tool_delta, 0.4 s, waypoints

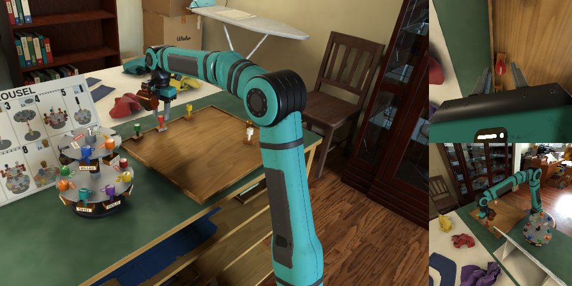R -159 628 1187, 0 100 0, 87 0 -48, 42. Camera 1523, 4 53 85, 100 -7 0

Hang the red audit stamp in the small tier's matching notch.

R500500508500500500500
